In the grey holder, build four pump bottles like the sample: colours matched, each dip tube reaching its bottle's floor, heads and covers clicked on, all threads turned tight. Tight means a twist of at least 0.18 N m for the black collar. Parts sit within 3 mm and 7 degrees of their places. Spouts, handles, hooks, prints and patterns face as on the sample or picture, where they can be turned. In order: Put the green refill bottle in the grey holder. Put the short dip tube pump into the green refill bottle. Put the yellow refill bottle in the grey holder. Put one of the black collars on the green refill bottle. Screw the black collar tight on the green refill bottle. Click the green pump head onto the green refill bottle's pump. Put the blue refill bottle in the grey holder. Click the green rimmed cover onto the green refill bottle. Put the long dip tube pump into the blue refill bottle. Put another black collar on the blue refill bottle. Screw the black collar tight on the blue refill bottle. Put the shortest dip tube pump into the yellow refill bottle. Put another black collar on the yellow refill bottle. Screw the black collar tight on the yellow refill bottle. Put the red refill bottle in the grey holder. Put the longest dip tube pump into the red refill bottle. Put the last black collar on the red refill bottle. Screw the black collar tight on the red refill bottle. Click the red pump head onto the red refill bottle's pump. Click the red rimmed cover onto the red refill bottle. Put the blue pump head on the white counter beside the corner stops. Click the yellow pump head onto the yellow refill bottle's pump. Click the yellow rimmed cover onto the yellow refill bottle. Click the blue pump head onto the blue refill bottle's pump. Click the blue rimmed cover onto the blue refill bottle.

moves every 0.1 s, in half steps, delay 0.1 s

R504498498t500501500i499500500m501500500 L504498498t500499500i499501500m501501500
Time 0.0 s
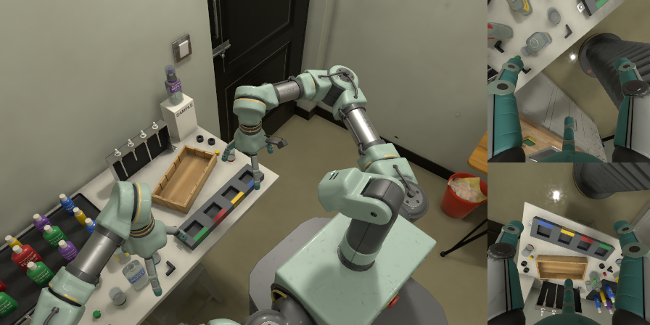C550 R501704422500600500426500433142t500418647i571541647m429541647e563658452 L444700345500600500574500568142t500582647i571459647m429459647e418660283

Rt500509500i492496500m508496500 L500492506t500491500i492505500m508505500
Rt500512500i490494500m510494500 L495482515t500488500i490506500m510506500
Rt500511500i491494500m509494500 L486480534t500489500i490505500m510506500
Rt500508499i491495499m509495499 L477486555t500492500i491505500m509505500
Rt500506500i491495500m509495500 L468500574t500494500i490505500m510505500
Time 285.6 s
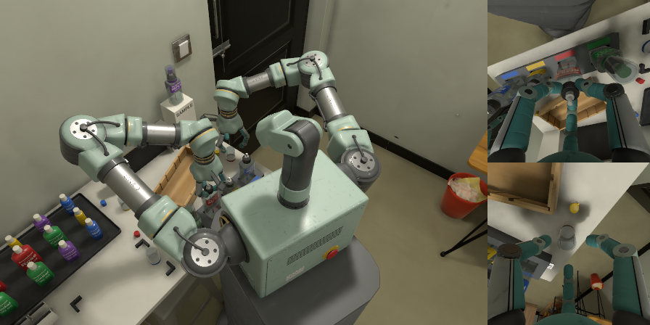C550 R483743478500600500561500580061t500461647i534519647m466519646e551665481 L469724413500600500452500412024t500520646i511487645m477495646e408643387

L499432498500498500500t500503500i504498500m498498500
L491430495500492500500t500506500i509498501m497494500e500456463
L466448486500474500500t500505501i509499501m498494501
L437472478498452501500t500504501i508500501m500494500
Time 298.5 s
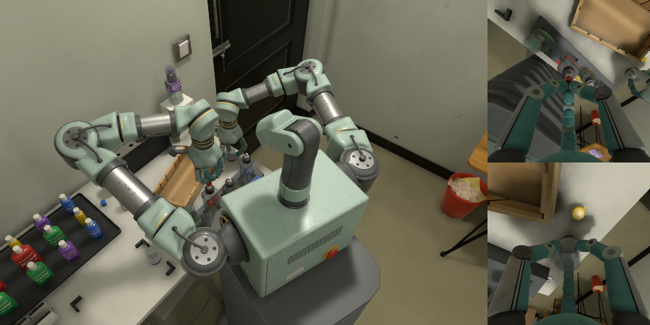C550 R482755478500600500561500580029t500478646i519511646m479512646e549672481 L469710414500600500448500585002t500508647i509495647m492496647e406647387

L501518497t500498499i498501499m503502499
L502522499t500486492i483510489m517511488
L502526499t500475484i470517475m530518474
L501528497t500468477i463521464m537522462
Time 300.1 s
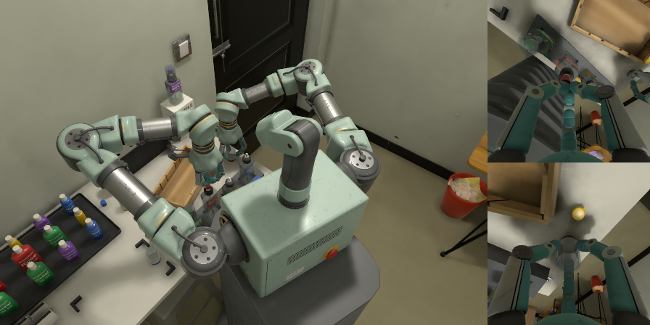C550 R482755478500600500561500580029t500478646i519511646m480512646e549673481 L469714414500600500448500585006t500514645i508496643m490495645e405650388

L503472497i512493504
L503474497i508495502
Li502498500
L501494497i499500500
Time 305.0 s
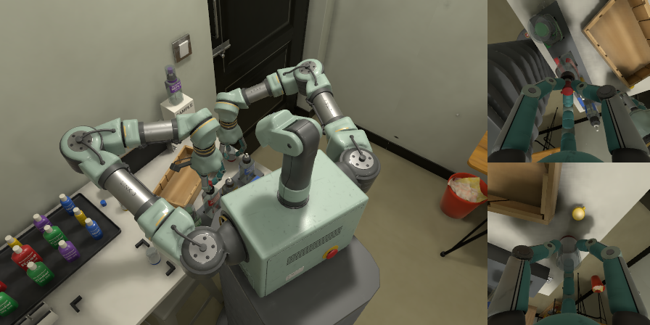C550 R482755478500600500561500580029t500478646i519511647m480512646e549672481 L470717414500600500420500559011t500513646i514493647m490493646e405653390

L503498497500502500500t500481489i474513482m521514485
L501498497500514500500t500493497i490505495m507505496
L501496497500524500500t500501500i501500500m500499500
L501496497500522500500t500502500i502499500m498499500
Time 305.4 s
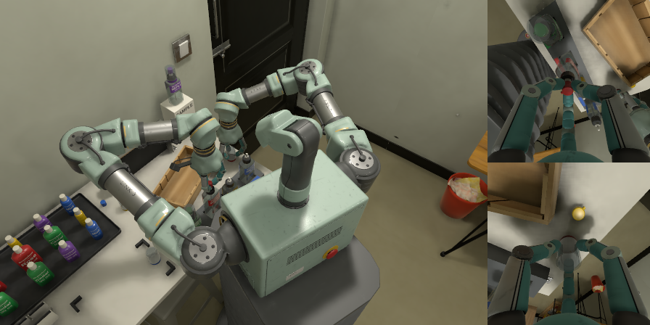C550 R482755478500600500561500580029t500478646i519511647m480512646e549672481 L470717414500600500422500563012t500513647i514492647m489493646e405654390

L501492497t500503500i503499500m498498500
L501482497t500504499i503499499m497498499
Ri488492494 L501472497t500507500i505497499m494497500
L504462498i503498500
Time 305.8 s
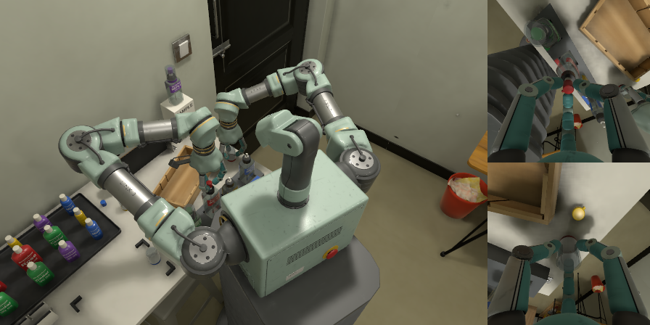C550 R482755478500600500561500580029t500478646i519511647m480512646e549672481 L470716414500600500427500568018t500516647i517491647m487491646e405652389

L504458498i501498500m495499501
L504468498
hold
hold
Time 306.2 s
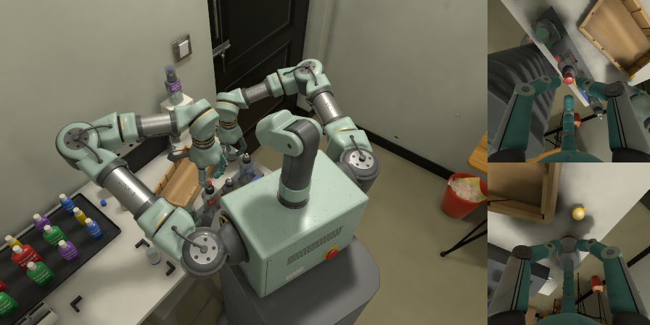C550 R482755478500600500561500580029t500478647i519511647m479512646e549672481 L470710414500600500427500568029t500522647i520489647m481489646e406648388

hold
hold
L501498497
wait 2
R501476497 L483486501t500506500i505497500m494496500
R500454494 L460476503500498500500
R495426478 L425474507500494500500m495497500
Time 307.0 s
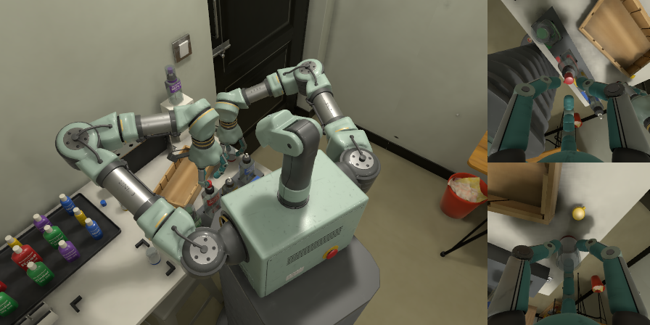C550 R482755478500600500561500580029t500478647i519511647m479512646e549672481 L470710414500600500427500568029t500522647i520489647m481489646e405648387

R491416456 L399482507500492500500
R487408432 L380494508500490500500
R482408414 L375502511503488501500e455508413
R482410404 L373508512503486501500
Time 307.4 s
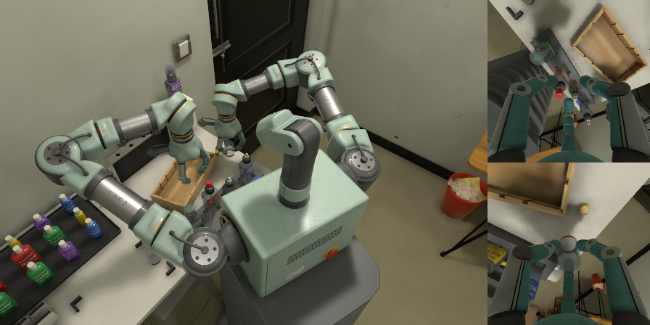C550 R481743473500600500561500580029t500478647i519511647m479512646e548663480 L456706416500600499425500566041t500528647i525486647m475486646e398648374

R480414400 L375512513501486502500
R481416397 L375516513501486502500
R481418395 L378518514501484502500
R480420394 L378520514501484502500
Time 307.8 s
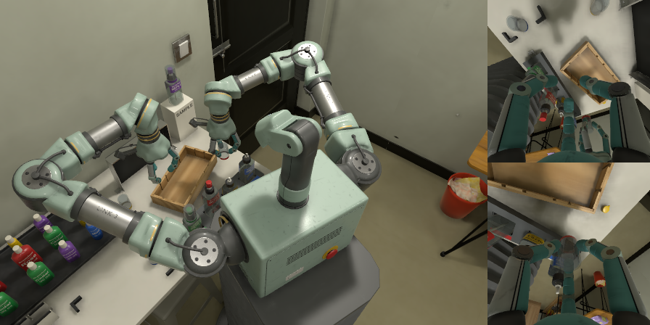C550 R477725455500600500561500580029t500478647i519511647m479512646e543653476 L431708418500600500419500559041t500528647i525486647m475486646e391650360

R479422392 L378522514501484502500
R479424392 L378526514501484502500
R479428392 L380528513501484502500
R481436395 L382532512500486500500
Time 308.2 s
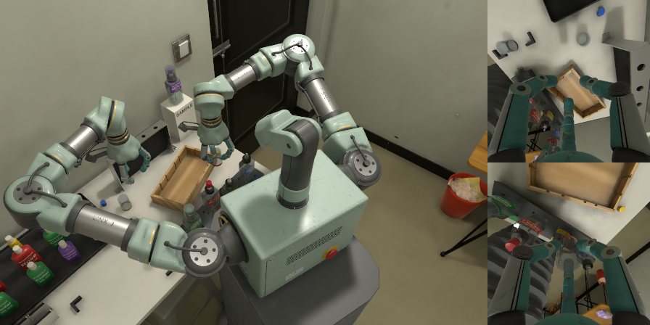C550 R473712436500600500561500580029t500478647i519511647m479512646e534644470 L409713421500600500414500551041t500528647i525486647m475486646e388654353

R483446401 L382534512501486502500
R487466421 L382540514501488502500
R492488443 L389544514501488502500
R499512470 L409550510501490502500
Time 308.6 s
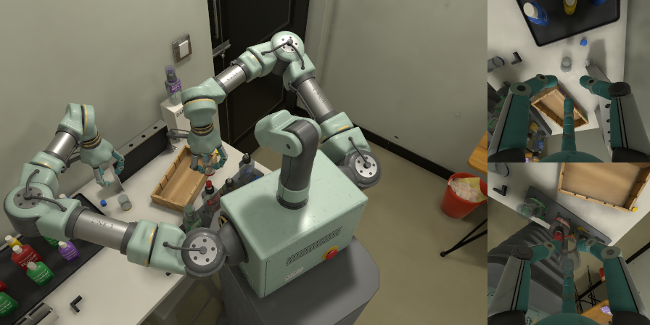C550 R469703420500600500561500580029t500478647i519511647m479512646e524637461 L390718423501600500410501544041t500528647i525486647m475486646e387658353

R502526488 L430556509
R504524498 L461566505
R504512498 L484578502501498502500
L500592500
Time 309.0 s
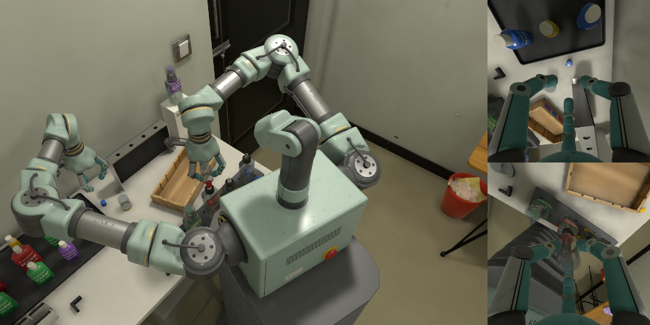C550 R468706415500600500561500580029t500478647i519511647m479512646e521639460 L372730425500600500408500539041t500528647i525486647m475486646e387664356

L504598498
L506588498
L504568498
L504538500
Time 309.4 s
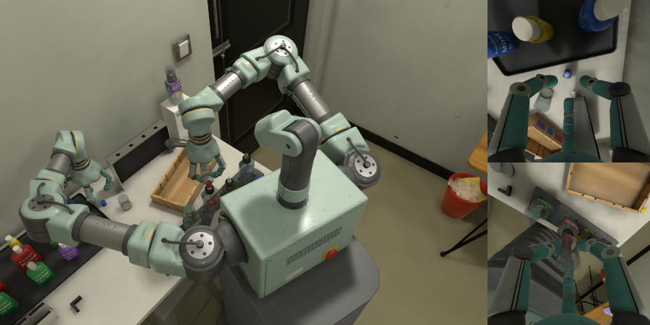C550 R468706414500600500561500580029t500478647i519511647m479512646e521640460 L372747425500600500408500538041t500528647i525486647m475486646e386673357

L504516500
hold
hold
hold
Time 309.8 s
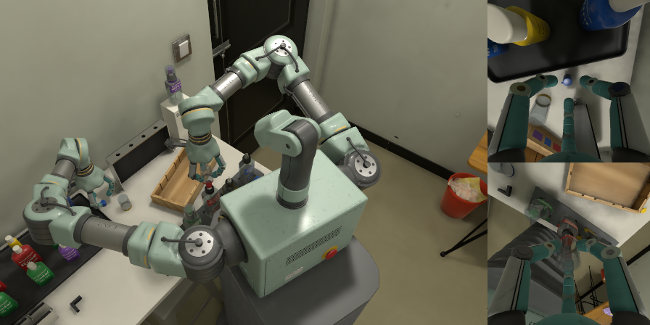C550 R468706415500600500561500580029t500478647i519511647m479512646e521640460 L372752425500600500408500538041t500528647i525486647m475486646e386676357

hold
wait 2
R505498502 L504494500
hold
hold
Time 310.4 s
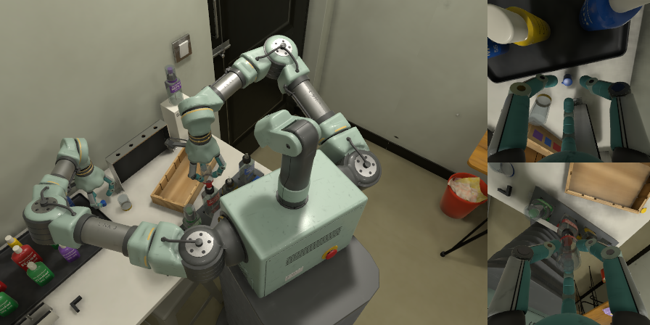C550 R468706415500600500561500580029t500478647i519511647m479512646e521640460 L372752425500600501408500538041t500528647i525486647m475486646e386676357

hold
R504498498 L504496498
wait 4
R504498498
Ri488491494m510495496
hold
hold
